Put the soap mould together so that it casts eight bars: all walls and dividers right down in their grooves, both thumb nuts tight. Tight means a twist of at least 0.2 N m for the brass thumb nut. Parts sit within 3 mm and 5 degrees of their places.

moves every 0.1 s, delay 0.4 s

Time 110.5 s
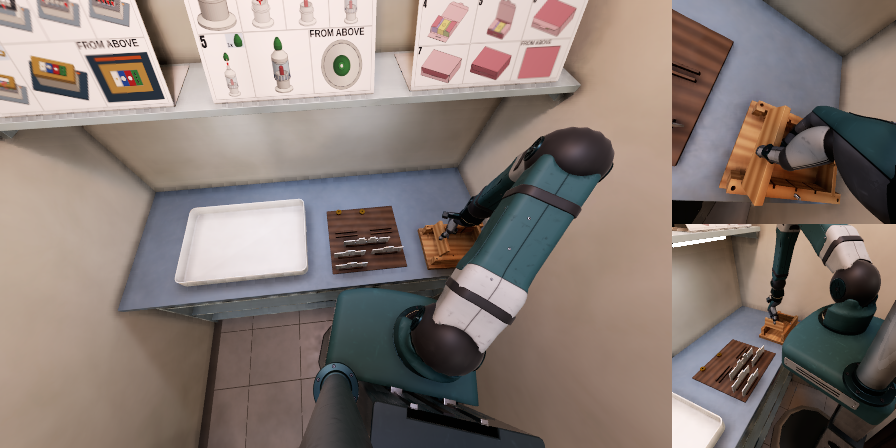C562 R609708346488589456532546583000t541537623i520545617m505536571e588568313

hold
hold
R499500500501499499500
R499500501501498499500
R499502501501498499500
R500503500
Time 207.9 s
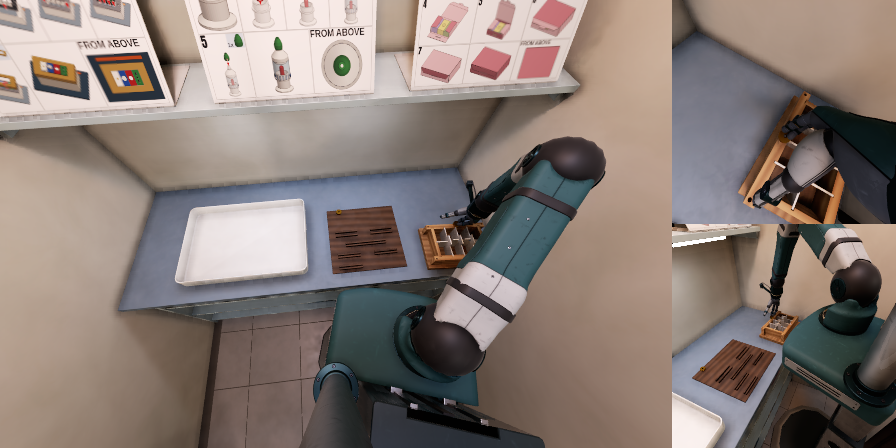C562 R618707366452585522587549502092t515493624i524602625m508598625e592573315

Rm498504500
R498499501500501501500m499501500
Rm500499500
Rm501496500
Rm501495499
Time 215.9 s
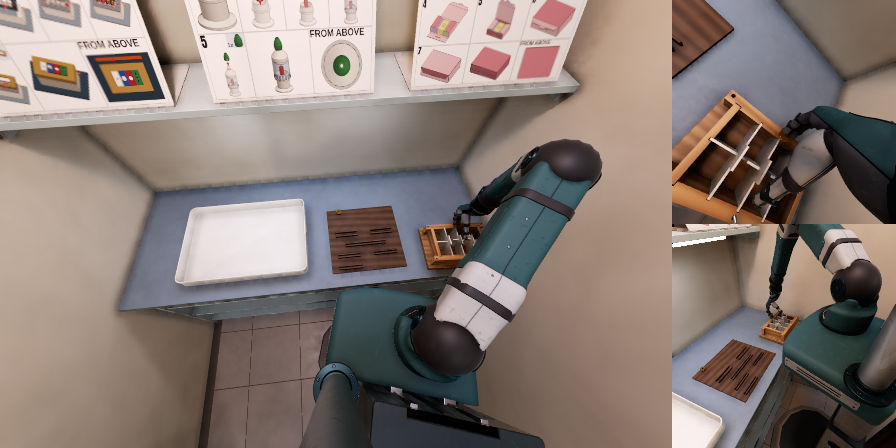C562 R624708357503590456519542589093t515492624i523601623m506600625e592575315

R493505512505558513500i499492504
R494504514505558513500m500505501
R496504515506559513500i500498501m499507501
R498504516506559512500
R498501513505546510500m498509501
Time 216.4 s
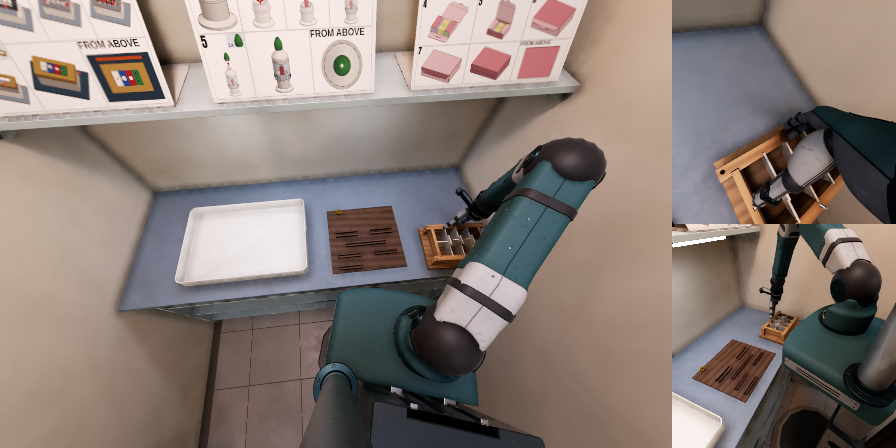C562 R618708363455589497583543536095t515493624i524606623m508599624e592574315

R496495509502523505500m498510501
R494494507500507502500m498510501
R495496504
Rm499503500
Rm499500499
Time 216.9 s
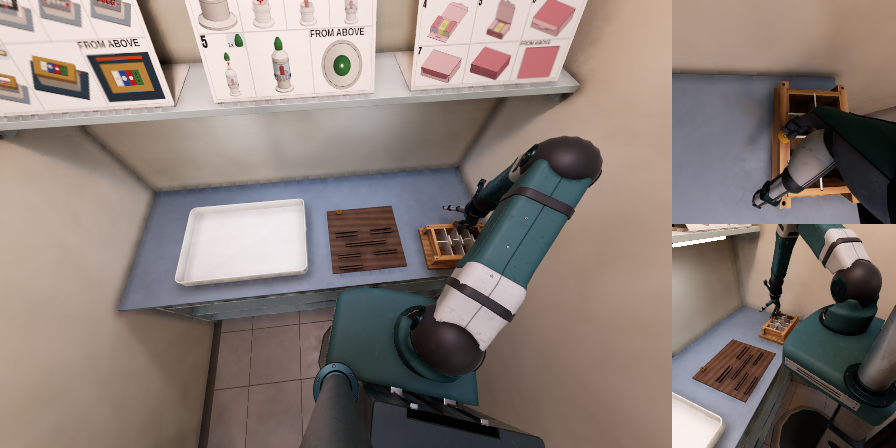C562 R620706371464577553569560460092t515493624i524601625m507598625e591573315

Rm499499499
Rm500497499
Rm501496500
Rm501496500
hold
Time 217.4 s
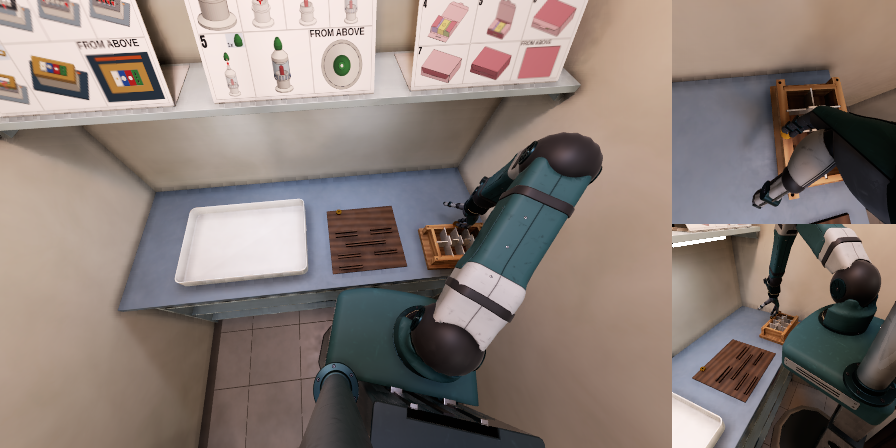C562 R619704372466576555565561456096t515493624i524601625m506607626e589572315

hold
R496502495497476496500
R494504490494452492500
R495504487493444490500
R498503486493443490500
R501502486493443490500
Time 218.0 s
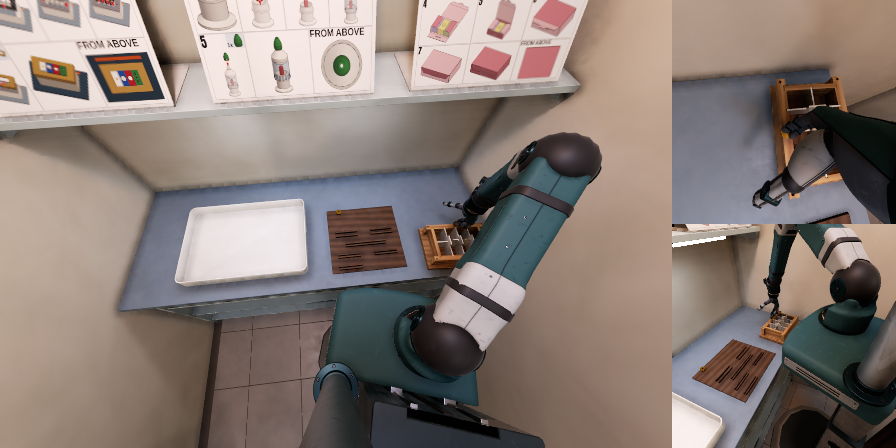C562 R619704372466576555565561456094t515493624i524601625m506602625e589572315

R504502486493443490500
R507501487493443490500
R509500489493442490500
R511500492493442490500
R513500494492443490500
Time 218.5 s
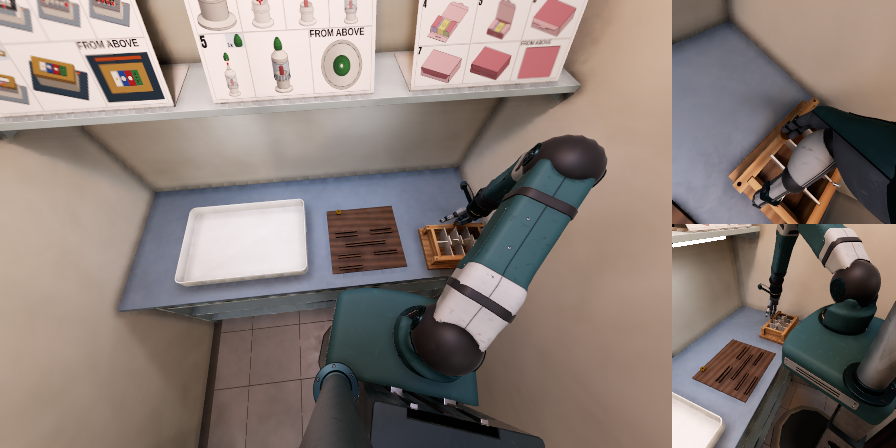C562 R616706364451587506586547520094t515493624i524601625m506602625e591572314

R515499497492443490500
R515498500493443490500
R514497503492442490500
R513497506492442491500
R511497509493443491500
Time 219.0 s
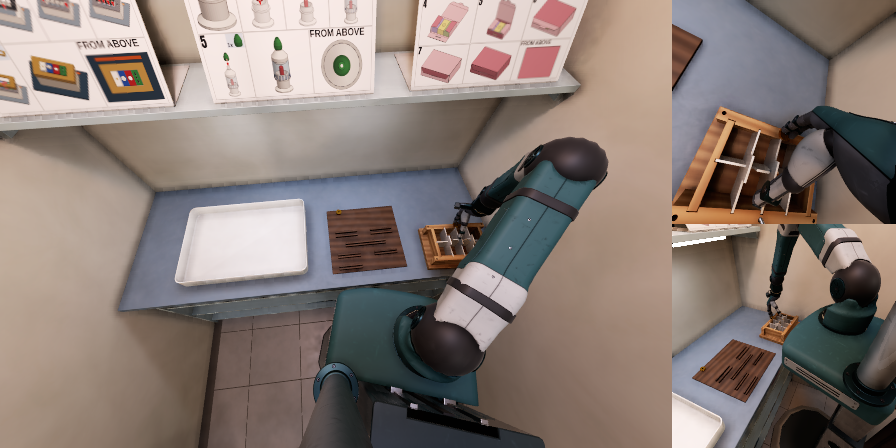C562 R624707356497590456525543587094t515493624i524601625m506602625e592573314

R509497511493443490500
R507497513493443490500
R505499513494447491500
R502505508496466494500
R501510502499491499500
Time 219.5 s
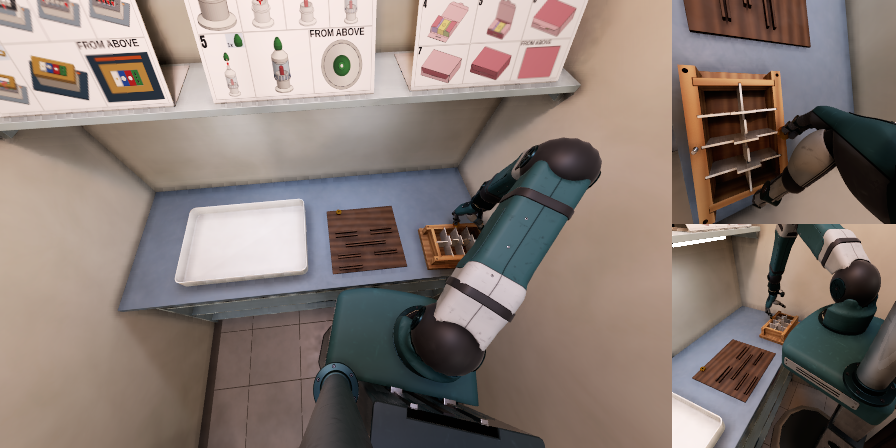C562 R633705359556579475446558561094t515493624i524601625m506602625e591575315

R500511494503522504500
R501511488506546507500
R499510486507556509500i500509498
R496510485507559510500i501513497
R493509486507559510500i501516496
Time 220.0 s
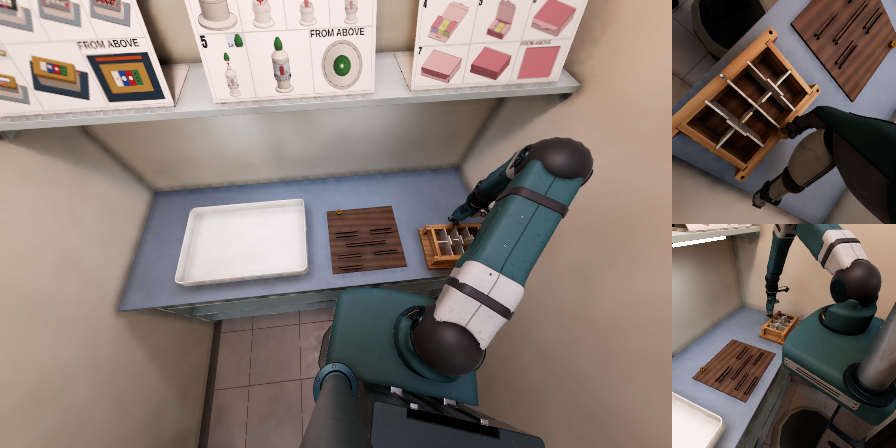C562 R635705366569571515428569509092t515493624i524597626m506602625e591576317

R491509488507559510500i502518495
R489509491507558510500i504519494m501501500
R487509494507558510500i505520494
R486509498506558511500i505520494
R486508501506558512500i506518495
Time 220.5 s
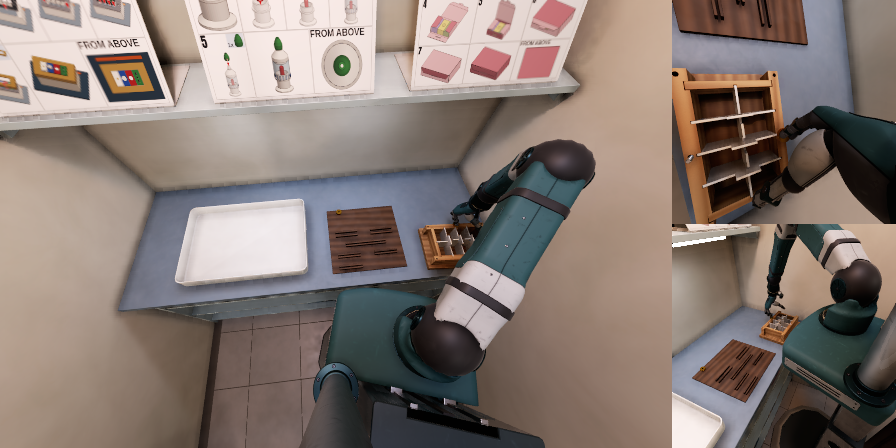C562 R631707359545582465461553575088t515492624i521591628m506601625e592576316

R486507505506558512500i506516495
R488507509506558512500i506512495
R490505509505558513500i500494502
R490505511505558513500i497489504
R493505513506558513500i497489505m501503502
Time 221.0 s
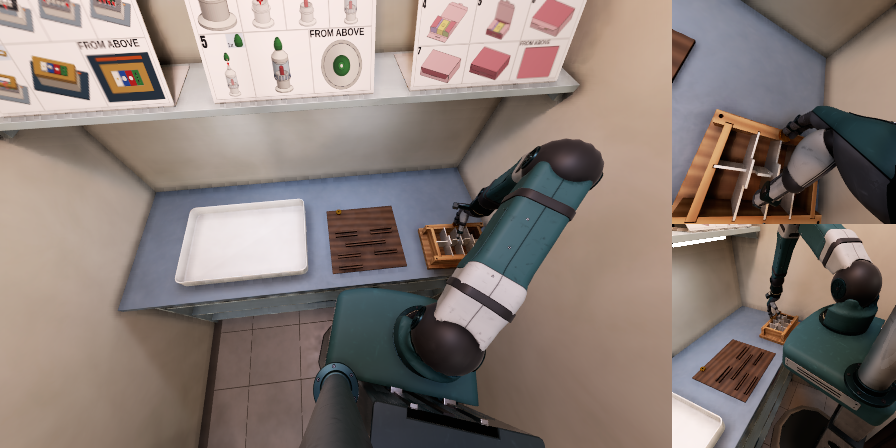C562 R622709358490591460536541584093t515492624i521600625m506601625e592575315

R495504515506558512500
R498504515506559513500m500506502
R499502515505555512500m499508501
R497497511503535508500m499510501
R495493506501510503500i500500499m499511500
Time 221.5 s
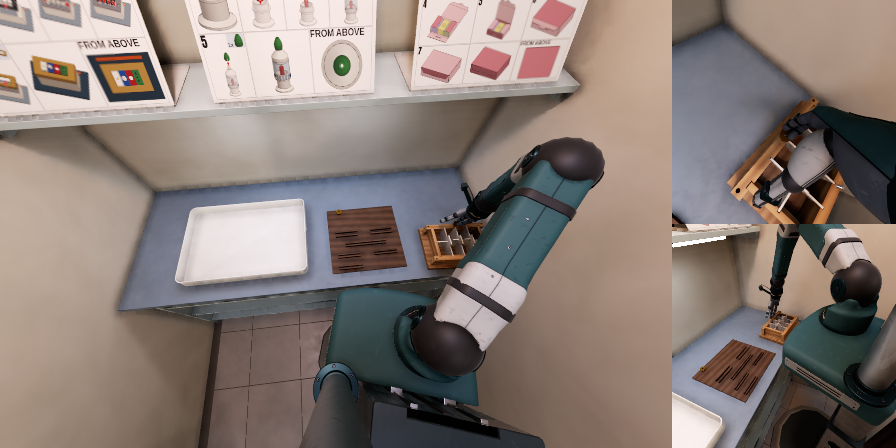C562 R618708365451586516587548510093t515493624i524605624m507597624e592574315

R492496499497479497500i500499500m499509500
R491501492495456492500
R494503488494445490500i500502499m499499499
R497503486493443490500m500497499
R500503486492443490500
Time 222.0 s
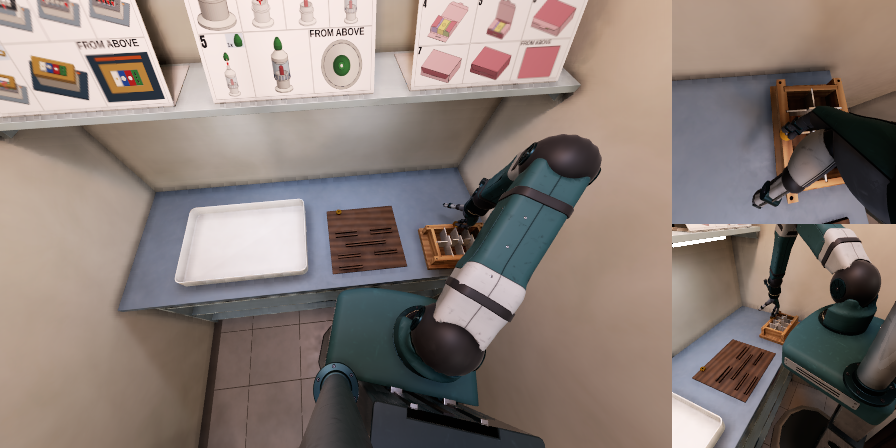C562 R619705371465577554567561457094t515492624i524601626m507602626e590573315

R503502487492442490500m500497500
R507501488493442490500
R509501489493443490500
R512500492493443490500
R513499494492443490500
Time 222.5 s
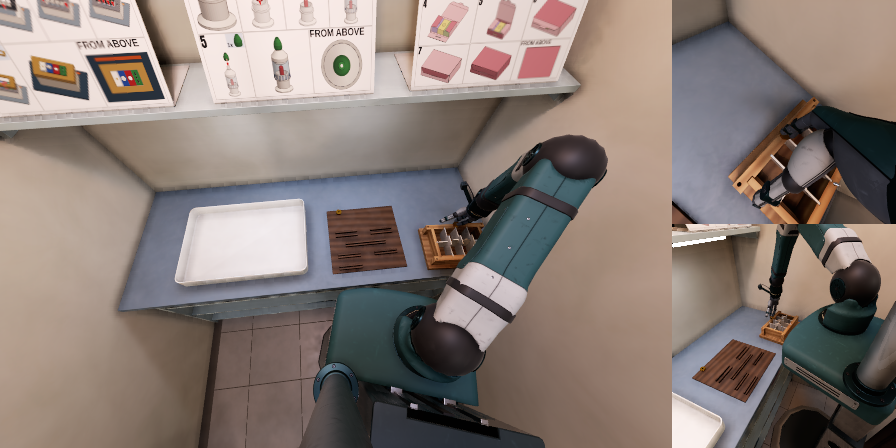C562 R617707363452588500584546528093t515493624i524597627m506603625e591572314

R514499497492442490500
R515498500492442490500
R514498503492443490500
R513497506493443490500
R512497509493443490500
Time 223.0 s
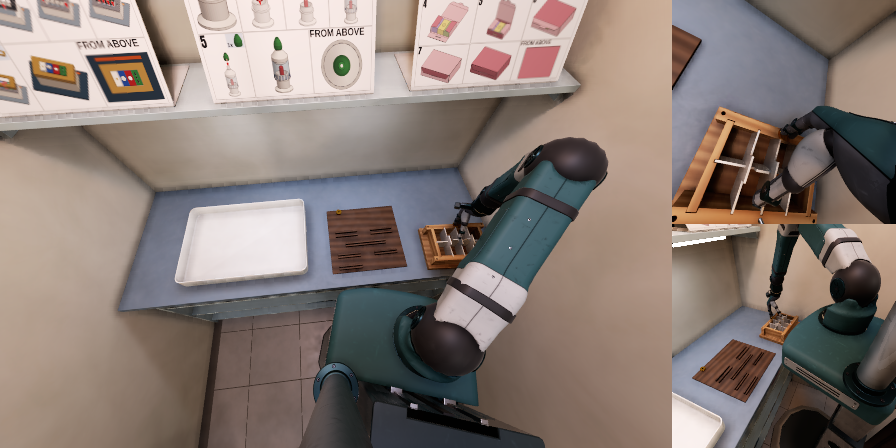C562 R624707356497590456525543587092t515493624i524597627m506601625e592573314

R510497511493443491500
R506497512493443491500
R504498513494446491500
R502505508496466494500
R501511502499492499500
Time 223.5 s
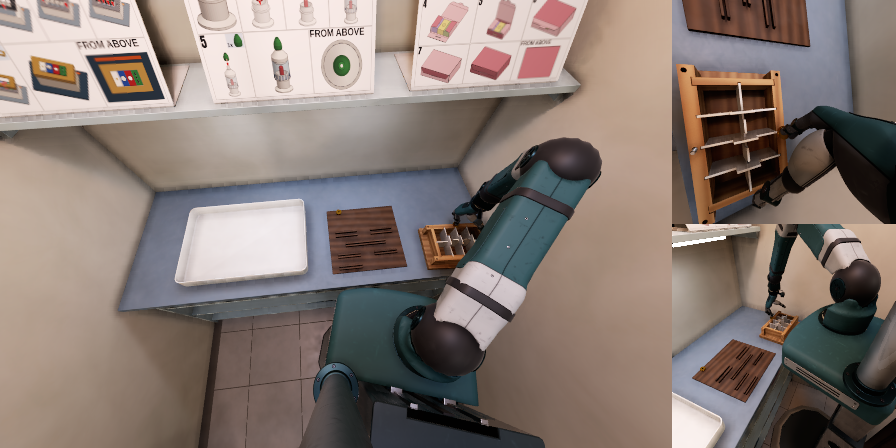C562 R633705359556579475446558562092t515493624i524597627m506601625e591575315

R500510494503522504500
R500509488506545507500i500508497
R497509486507556509500i501511496
R495509486507558510500i501513495
R492509487507558510500i501515494
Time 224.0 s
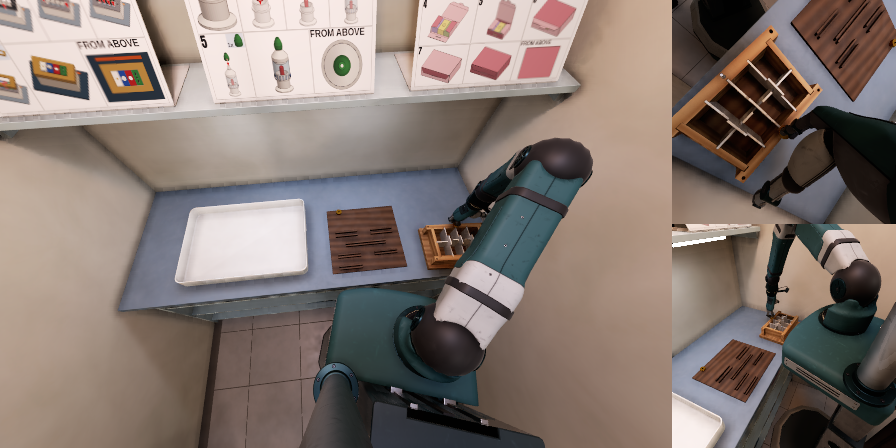C562 R635705366569571514428569509090t515493624i524594628m506601625e591576317

R490509489507559510500i502521492m501502500
R488508492507559510500i503520494
R486508495506558511500
R485508499506558511500i504516496m502503500
R485507502506558511500i505514497
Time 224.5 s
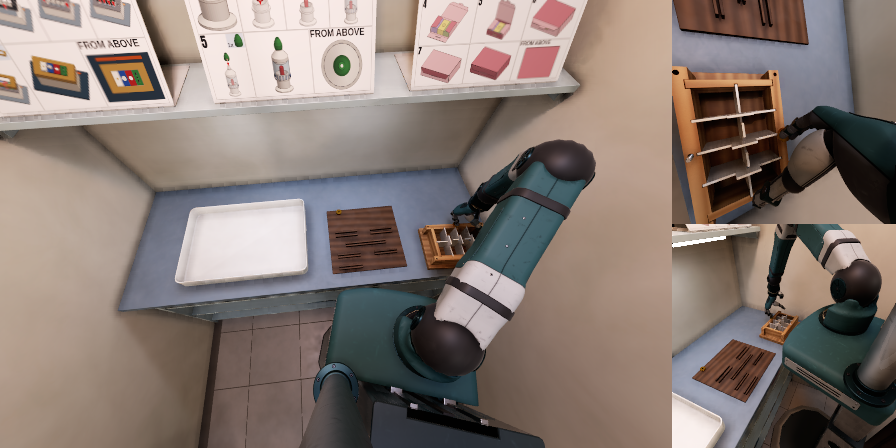C562 R632707359550581469454555570087t515492624i522590628m506600625e592576316

R487507505506558511500i504511498m502504500
R488506507506558512500i501503500
R489505509505558513500i498492504
R490505512505558513500i498490504m502505501
R493505514506558513500m501505502
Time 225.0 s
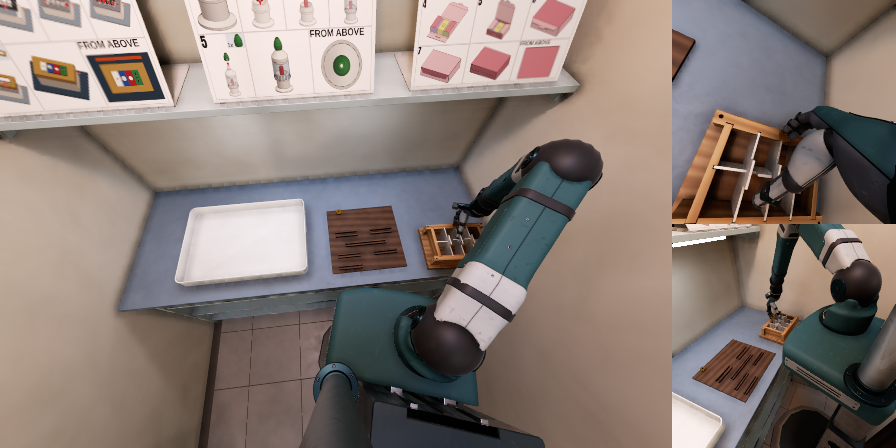C562 R622709358490591460536541584094t515492624i523603623m505600625e592575315

R495505515506558512500i499496501
R497504516506558513500m500507502
R498503516505555512500m500509501
R496498512503535508500m500511500
R494494508m499512500
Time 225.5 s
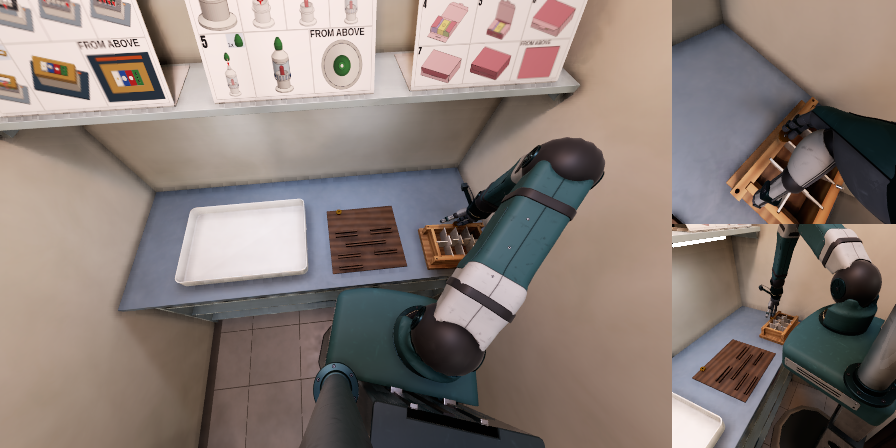C562 R618708365452587509587546518094t515493624i524604625m507599624e592574315

R495495505500503501500
hold
hold
Rm499501499
R498501500500496499500m499499499
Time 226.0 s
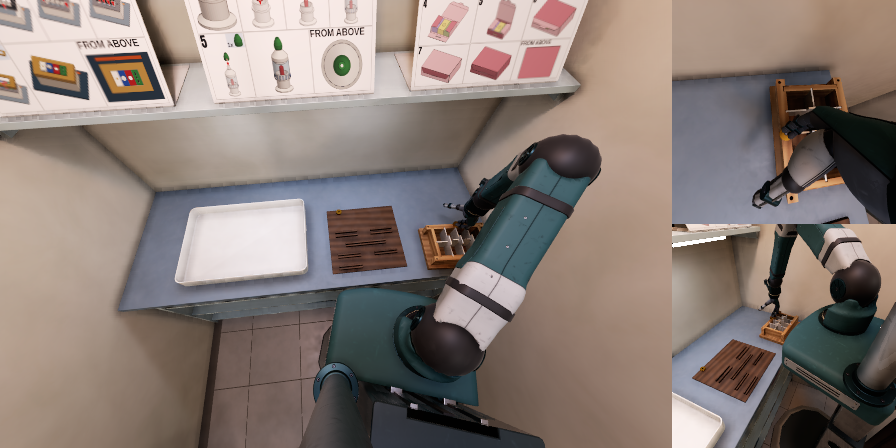C562 R619705371465576554566561456095t515492624i524601625m507603626e590573315

R496502495497477496500m499498499
R494503490494455492500m500497500
R495503487493445490500m500496500
R498503486493443490500
R501502486493442490500
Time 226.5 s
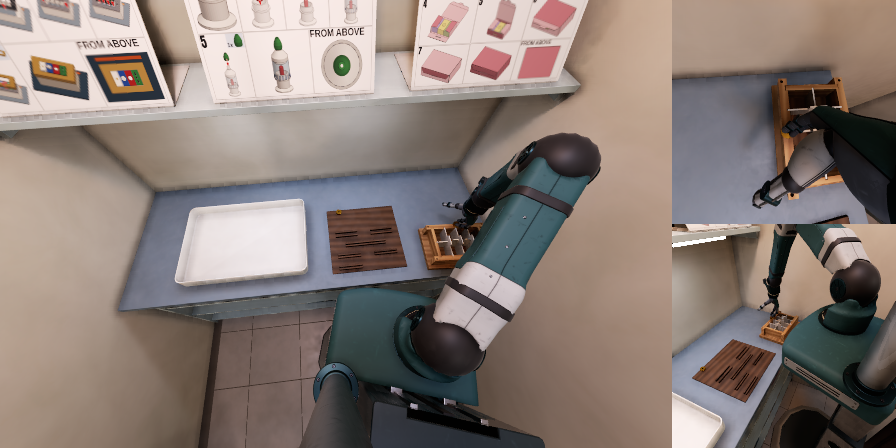C562 R618705371463577552569560460096t515493624i524601625m506606625e589572315

R504502486493442490500
R507501488493443490500
R509501489493443490500
R511500492493443490500
R513499494492443490500
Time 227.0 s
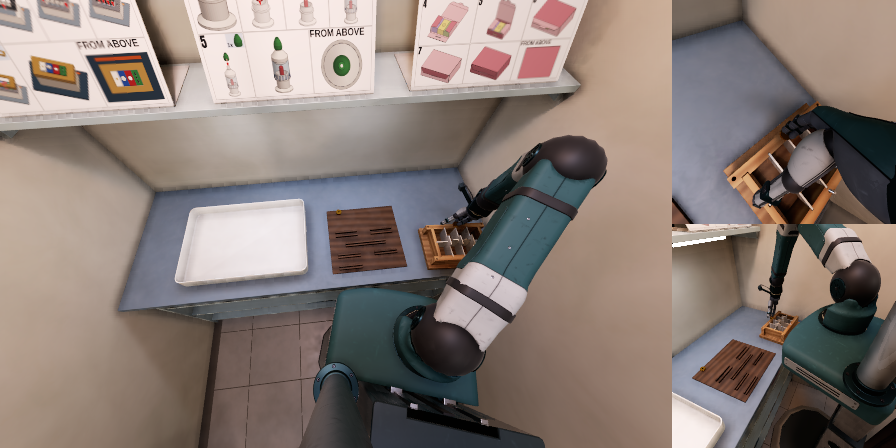C562 R617707362454589493581545537094t515493624i524601625m506602625e591573314

R515499497492442490500
R515499500492442490500
R514498503493443490500
R513497506493443490500
R511497509493443491500
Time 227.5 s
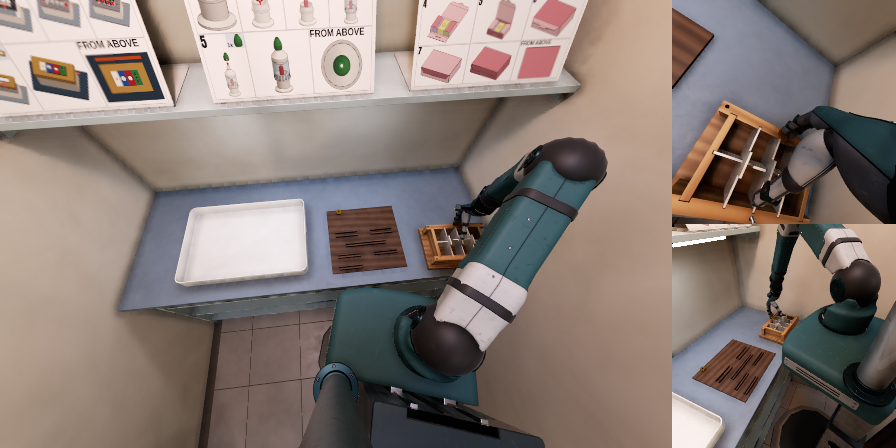C562 R623707356497590456525543587094t515493624i524601625m506602625e592574314

R510497511493443491500
R507497513493442490500
R504498512494446491500
R502504508496466494500
R501510502499492499500
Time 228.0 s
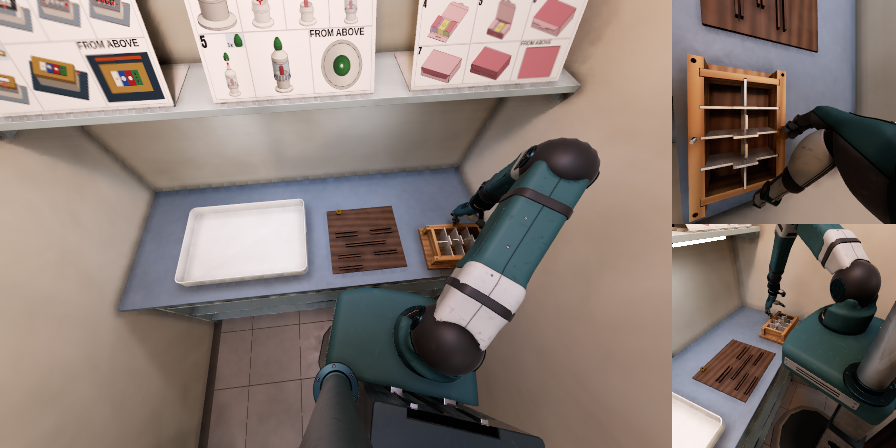C562 R634705360560578480441559555094t515493624i524601625m506602625e591575315

R500511494503522504500
R500511488506545507500
R499510486507556509500i501508498
R496509485507559510500i501512498
R493509486507559510500i502515497
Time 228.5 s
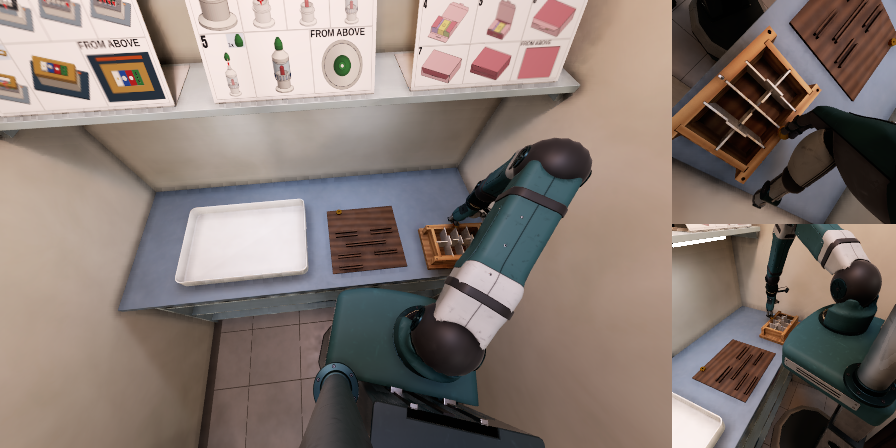C562 R635705366569571514428569509092t515493624i524598626m506602625e591576317

R491509488507559510500i503517496
R489509491507559510500i504519495
R487509494506558511500i505520494
R486509498506557511500i506520494
R486509502506558511500i506518494
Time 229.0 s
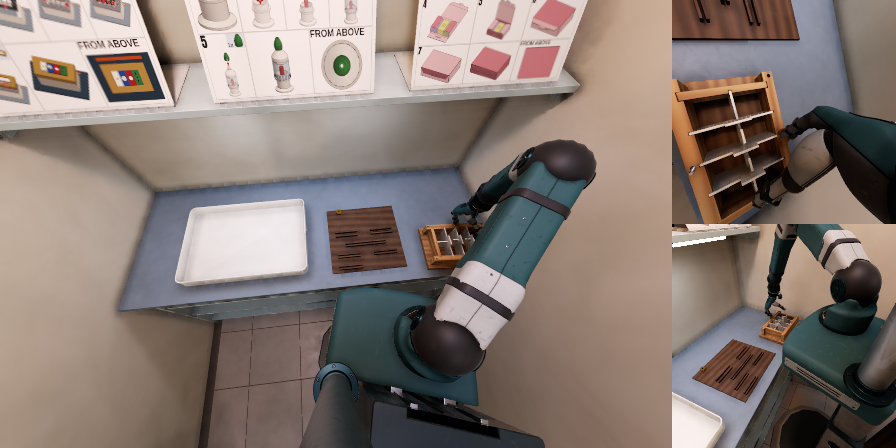C562 R631708359545582465461553575089t515492624i521591628m506601625e592576316

R487508505506558512500i507516494
R488507509506558512500i507515495
R490506510505558513500i502503499m501500501
R491505510505558513500i498491504
R493505512505558513500i496488504m501500502
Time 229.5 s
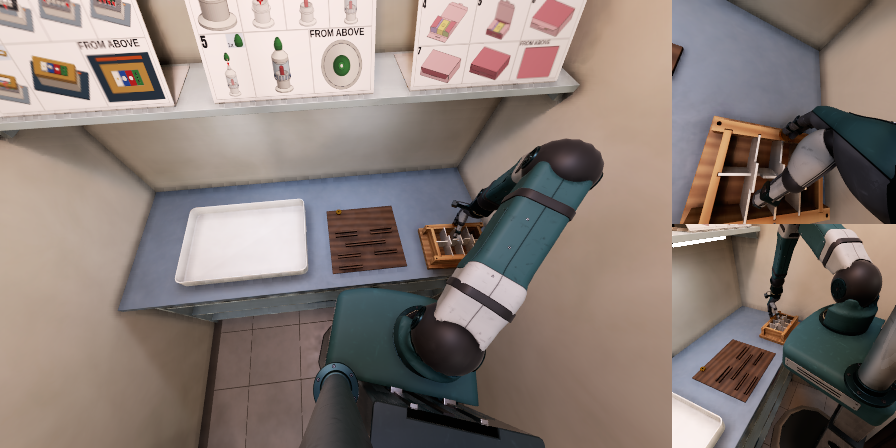C562 R621709359478592466552540576095t515492624i523603625m506602625e592575315

R494505514505559513500i497491503m500500503
R495505514505559513500m499500503
R496504514505555512500i500498501m498500503
R493500511503535508500
R490495508500514504500
